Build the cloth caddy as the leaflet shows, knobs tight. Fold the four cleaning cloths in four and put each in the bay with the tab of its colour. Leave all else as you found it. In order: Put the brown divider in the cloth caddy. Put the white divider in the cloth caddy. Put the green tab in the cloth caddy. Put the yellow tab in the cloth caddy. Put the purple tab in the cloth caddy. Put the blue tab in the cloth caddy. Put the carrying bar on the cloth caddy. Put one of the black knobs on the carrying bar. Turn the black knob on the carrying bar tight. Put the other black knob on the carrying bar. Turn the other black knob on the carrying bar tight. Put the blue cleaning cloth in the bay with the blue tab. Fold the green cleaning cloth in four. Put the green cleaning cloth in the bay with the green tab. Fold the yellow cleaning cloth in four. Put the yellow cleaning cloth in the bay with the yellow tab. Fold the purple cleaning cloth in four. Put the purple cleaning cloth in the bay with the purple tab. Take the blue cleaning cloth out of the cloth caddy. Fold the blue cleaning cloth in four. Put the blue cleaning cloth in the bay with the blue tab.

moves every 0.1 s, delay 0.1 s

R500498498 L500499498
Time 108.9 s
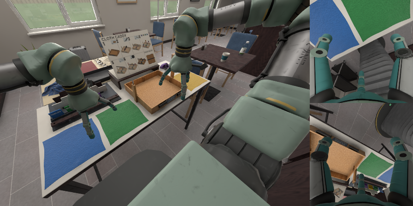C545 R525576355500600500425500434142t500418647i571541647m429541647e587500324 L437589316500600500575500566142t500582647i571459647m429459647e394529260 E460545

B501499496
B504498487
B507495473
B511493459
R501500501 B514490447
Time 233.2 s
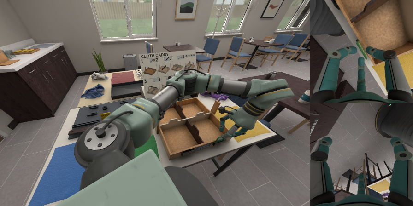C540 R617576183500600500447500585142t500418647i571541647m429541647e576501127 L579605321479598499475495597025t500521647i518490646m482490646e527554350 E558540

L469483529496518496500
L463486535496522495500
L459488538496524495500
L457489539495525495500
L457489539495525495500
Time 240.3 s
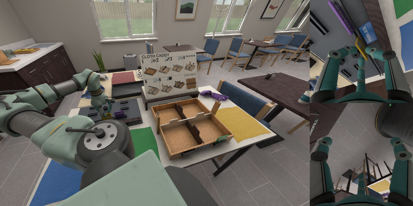C539 R619577185500600500447500585142t500418647i571541647m429541647e579502129 L419620367500600500528500404025t500520647i518490646m482490646e386557305 E558540

L499508499t500500499i499500500
Lt500501500
L500502499
hold
hold
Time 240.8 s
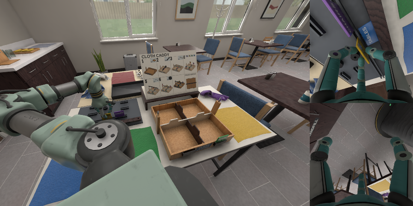C539 R619577185500600500447500585142t500418647i571541647m429541647e579502129 L419623367500600500528500404024t500520647i517490646m482490646e386556306 E558540

hold
hold
hold
Lt500495500i496502500m503502500
hold
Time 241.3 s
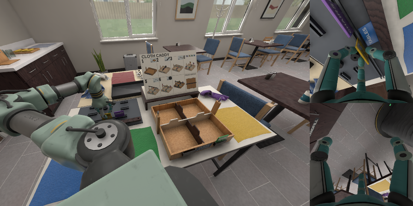C539 R619577185500600500447500585142t500418647i571541647m429541647e579502129 L419623367500600500528500404024t500520647i517490646m482490646e386556306 E558540

Lt500495500i496502500m503502500
Lt500495500i496503500m504502500
Lt500495500i496503500m504502500
Lt500495500i496503500m504502500
Lt500499500i499500500m504502500
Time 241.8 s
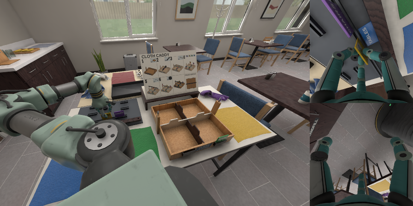C539 R619577185500600500447500585142t500418647i571541647m429541647e579502129 L419623367500600500528500404010t500512647i511494647m488493646e386556306 E558540

Lm504503500
Lm504503500
Lt500500499m505503499
Lm505504499
Lt500495498i496503498m504503498
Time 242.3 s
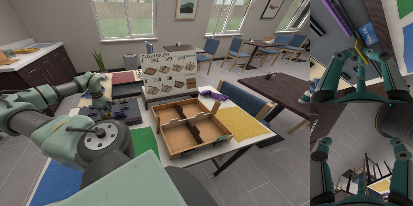C539 R619577185500600500447500585142t500418647i571541647m429541647e579502129 L419623367500600500528500404007t500513647i511493647m493495647e386556306 E558540

Lt500487494i486509492m512508492
Lt500480489i478513484m520513484
Lt500478487i477514482m523516480
Li479514483
Li480514484
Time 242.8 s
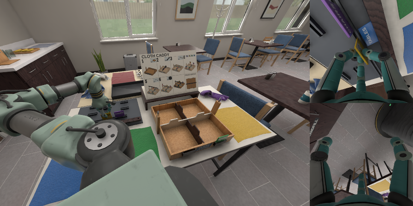C539 R619577185500600500447500585142t500418647i571541647m429541647e579502129 L419623367500600500528500404001t500511646i506495645m495495646e386556306 E558540

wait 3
L499496500
L499494500m521516481
L499491499
L499488499
L500485499
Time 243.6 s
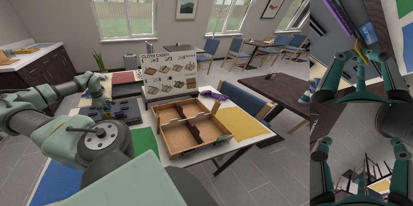C539 R619577185500600500447500585142t500418647i571541647m429541647e579502129 L419621367500600500528500404001t500511646i506495645m495496645e386555305 E558540

L500481499m521517482
L502477499
L502474498i481515484m520517482e500489499
L503472498
L503472498
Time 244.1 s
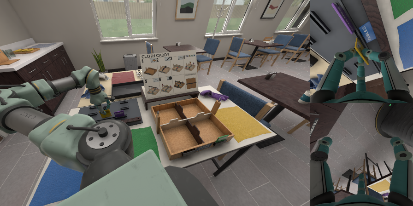C539 R619577185500600500447500585142t500418647i571541647m429541647e579502129 L420614367500600500528500404000t500511646i506496645m495496645e386551305 E558540

L505473498i479513483m523515481
L507475498
L512479498
L517484498
L522490499e504499511
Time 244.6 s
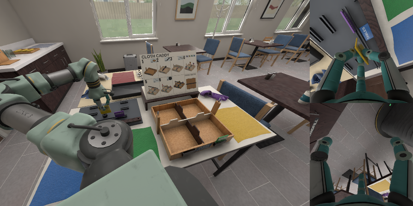C539 R619577185500600500447500585142t500418647i571541647m429541647e579502129 L422606367500600500528500404000t500511646i506495645m495495645e387547306 E558540

L526494499500499500500e506503516
L528496499e506506517
L529497499
L529497499500500500500
L530498498
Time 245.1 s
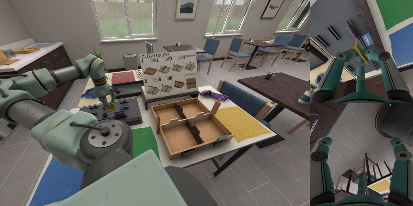C539 R619577185500600500447500585142t500418647i571541647m429541647e579502129 L432603367500600500529500404000t500511646i506495645m495495645e389547312 E558540

L530497498
L530497498
L529497499
L529498500e512504523
L529498502e513505524
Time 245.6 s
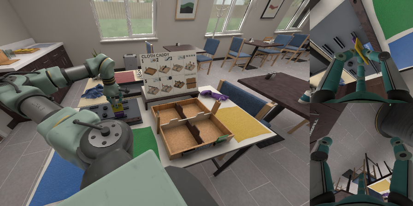C539 R619577185500600500447500585142t500418647i571541647m429541647e579502129 L443602366500600500529500404000t500511646i506495645m495495645e392547318 E558540

L529498504e515506526
L529498506
L529498507
L529499507
L529499507
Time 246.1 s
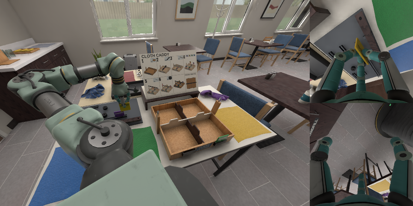C540 R621576180500600500447500585142t500418647i571541647m429541647e581501125 L459601366500600500528500404000t500511646i506495645m495495645e402548327 E558540

L529499507
L528499507
L528499507
L528499507e522507525
L529499507
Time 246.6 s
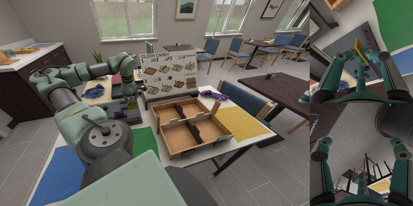C539 R619577185500600500447500585142t500418647i571541647m429541647e579502129 L465602371500600500529500404000t500511646i506495645m495495645e404549337 E558540

L529499507
L529498508
L529498507
L529498507
L528499507
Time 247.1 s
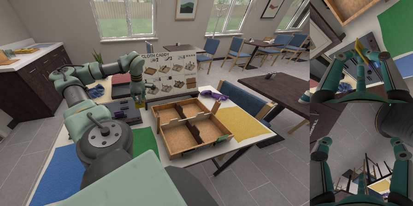C541 R621572183500600500447500585142t500418647i571541647m429541647e581497127 L479597373500600500529500404000t500511646i506495645m495495645e416547345 E558540

L528499507
L528499508501500500500
L529499507
L529498507
L528498508
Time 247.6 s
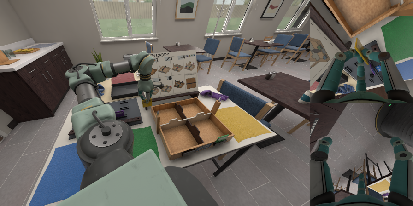C541 R621572183500600500447500585142t500418647i571541647m429541647e581497127 L488597376500600500529500404000t500511646i506495645m495495645e423548351 E558540

L528499509
L526500511
L526500513
L525500515
L524500516
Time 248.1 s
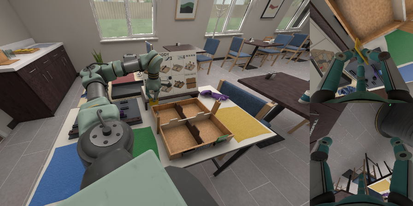C541 R621572183500600500447500585142t500418647i571541647m429541647e581497127 L499598380500600500529500404000t500511646i506495645m495495645e433550357 E558540

L524500517
L523500517
L523501517
L522502515
L518504513
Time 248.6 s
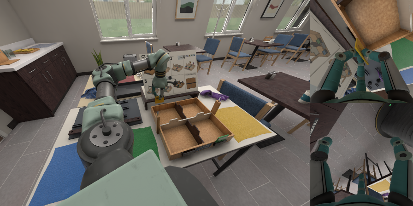C541 R621572183500600500447500585142t500418647i571541647m429541647e581497127 L508598386500600500529500404000t500511646i506495645m495495645e443552361 E558540

L514506511
L509508508
L506508506
L504508504
L502506503
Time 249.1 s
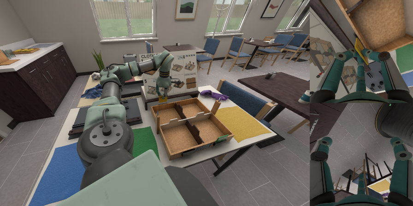C541 R621572183500600500447500585142t500418647i571541647m429541647e581497127 L514601391500600500529500404000t500511646i506495645m495495645e450553363 E558540

hold
hold
hold
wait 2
L499499499499499500500
L499500499
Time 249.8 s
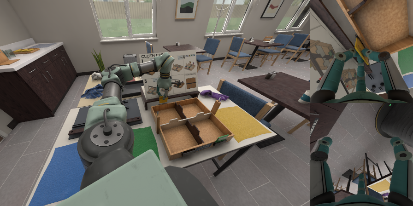C541 R621572183500600500447500585142t500418647i571541647m429541647e581497127 L514603392500600500529500404000t500511646i506495645m495495645e450554363 E558540

L499501499498499500500
L500502499498500500500
L500503499498500499500
L500503499498500499500
L499503499m522516481
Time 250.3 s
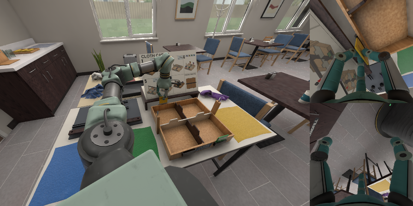C541 R621572183500600500447500585142t500418647i571541647m429541647e581497127 L514604392500600498530498405000t500511646i506495645m495495645e451554363 E558540

L499503499
L499503499
L499504499m523515481
L499504499
L499505499
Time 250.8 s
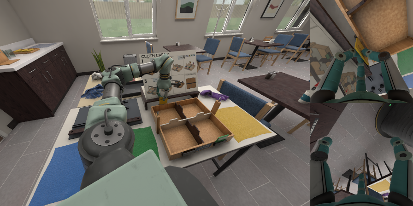C541 R621572183500600500447500584142t500418647i571541647m429541647e581497127 L514605392501600497530497405000t500510646i506495644m495495645e450554363 E558540

L499506500
L499507500
hold
hold
hold
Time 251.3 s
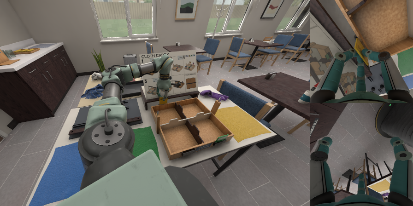C539 R618577185500600500447500585142t500418647i571541647m429541647e578502129 L513610394501600497530497405000t500510646i506495644m495495645e449559366 E558540

hold
L499505499
L499504499
L499502499
L499501500
L499499500
L499498500
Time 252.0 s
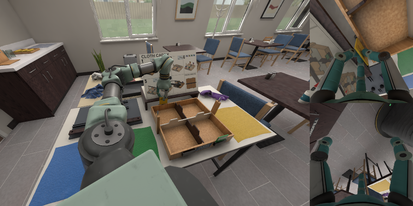C539 R618577185500600500447500585142t500418647i571541647m429541647e578502129 L513610394501600497530497405000t500510646i506495644m495495645e449559366 E558540

L499497500
L499496500
hold
hold
L499497499500500500500
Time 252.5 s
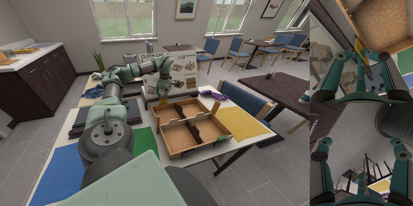C541 R621572183500600500447500585142t500418647i571541647m429541647e581497127 L514605392501600497530497405000t500510646i506495644m495495645e451554363 E558540

hold
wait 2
L500499499
L500500499
L500501499
L499502499
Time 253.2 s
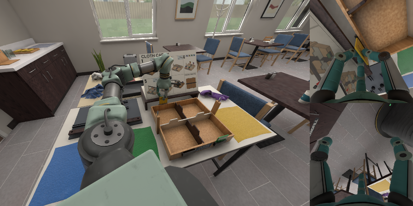C541 R621572183500600500447500585142t500418647i571541647m429541647e581497127 L514605392501600497530497405000t500510646i506495644m495495645e451554363 E558540

L499502499
L499502499
L499502498
hold
hold
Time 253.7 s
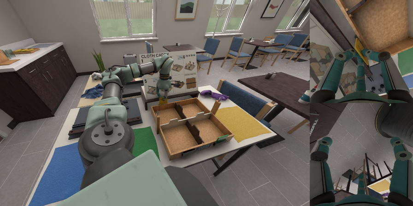C541 R621572183500600500447500585142t500418647i571541647m429541647e581497127 L514606392501600497530497405000t500510646i506495644m495495645e451555363 E558540

L500499499
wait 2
L500499499
L499500499
L499501499
L499502499
L499502499
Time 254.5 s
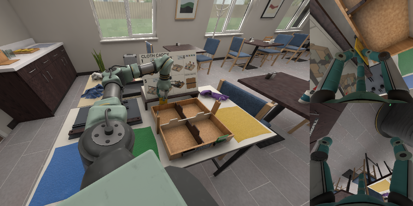C541 R621572183500600500447500585142t500418647i571541647m429541647e581497127 L514607392501600497530497405000t500510646i506495644m495495645e451555363 E558540

hold
hold
hold
L500499499
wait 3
L499500499
L499501499
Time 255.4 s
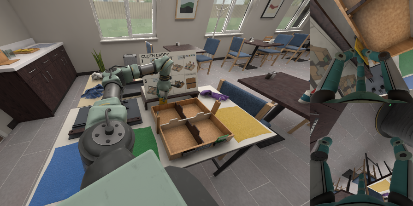C541 R621572183500600500447500585142t500418647i571541647m429541647e581497127 L514608392501600497530497405000t500510646i506495644m495495645e451555363 E558540

L499502499
L499503499
L499504499
L499504499
L500504499
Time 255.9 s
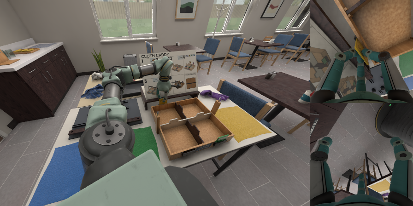C541 R621572183500600500447500585142t500418647i571541647m429541647e581497127 L514609392501600497530497405000t500510646i506495644m495495645e450556363 E558540

L500503499
hold
hold
hold
L499499499
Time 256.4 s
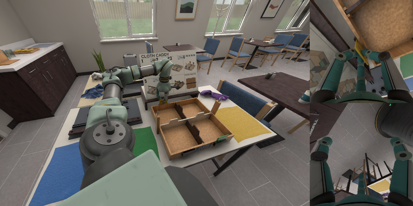C541 R621572183500600500447500585142t500418647i571541647m429541647e581497127 L514611392501600497530497405000t500510646i506495644m495495645e451556363 E558540

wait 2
L499499499
L499500499
L499501499
L500502499
L500502499
L499503499
L499503500
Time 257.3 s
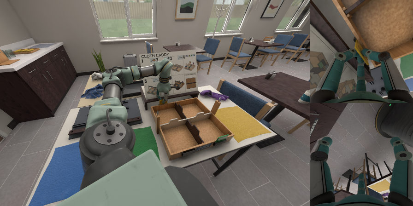C539 R618577184500600500447500585142t500418647i571541647m429541647e578502129 L512616394501600497530497405000t500510646i506495644m495495645e448561365 E558540

L499503500
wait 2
L499501500t500484491i484511488m518512486
L499498500t500495497i494504496m506504496
Lt500501500i501500500m499500500
L499498499t500502500i502499500m498499500
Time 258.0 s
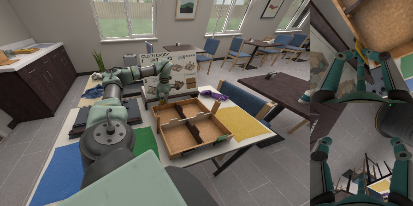C539 R618577185500600500447500585142t500418647i571541647m429541647e578502129 L513616394501600497530497405003t500512646i506495645m494495646e449561366 E558540

Lt500502500i503498500m498498500
Lt500502499i503497500m497498500
Lt500502499i503497500
Li503497501m498498500
Lt500499500m498498500
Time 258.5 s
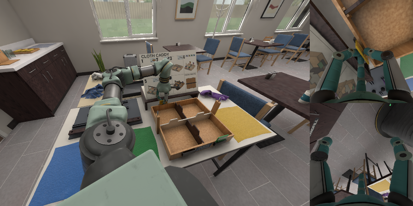C539 R618577184500600500447500585142t500418647i571541647m429541647e578502128 L512616393501600497530497405009t500515646i509494644m491493645e448561365 E558540

Lt500499500i503497501m498498500
Li504497501
Lm498498501
Li503497502m498498501
hold
Li502496502
hold
Lm499498501
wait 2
L499498500
L499496500
L499492500
L499488500t500502500i504496502m496497501
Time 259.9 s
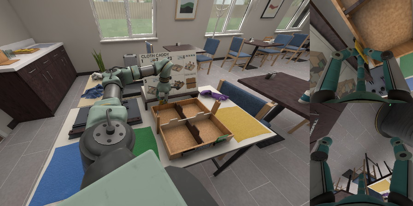C539 R618577184500600500447500585142t500418647i571541647m429541647e578502129 L512615393501600497530497405012t500515646i512492645m489492646e448561365 E558540

L499484499i505496502m495498501
L499480498t500504501i507496502m495499501
L498476497i503499501m497500500
L495474495t500503501i502501500m498500500
L487476491
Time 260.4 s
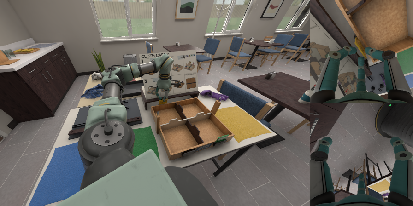C541 R621572183500600500447500585142t500418647i571541647m429541647e581497127 L514603391501600497530497405023t500519647i518488647m484490647e450554363 E558540

L478479487t500501500m499500500
L466484482501500500500m499500500
L457487478502501500500t500501500m499500500
L449491475502501501500
L445493474502501501500
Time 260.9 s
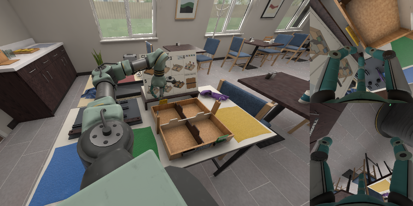C541 R621572183500600500447500584142t500418647i571541647m429541647e581497127 L502597385501600499529498404025t500521647i518489647m483490647e438551359 E558540

L444496475
L443498478501500500500e448491469
L442501482e450494466
L440503485
L439504487500500500500
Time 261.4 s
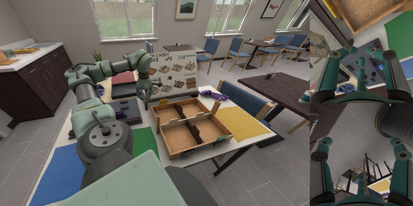C539 R618577184500600500447500585142t500418647i571541647m429541647e578502129 L479602380500600500529500404025t500521647i518489647m482490647e416552349 E558540

L439505488
L439505489
L439505490e464494458
L440506490e467495458
L443507490e470498459
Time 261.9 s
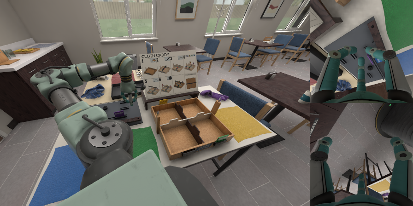C539 R618577184500600500447500585142t500418647i571541647m429541647e579502129 L456604376500600500529500404025t500521647i518489647m482490647e401550333 E558540

L449509490e476498464
L457512492e481501470
L469516494e487505479
L479517495
L487516497
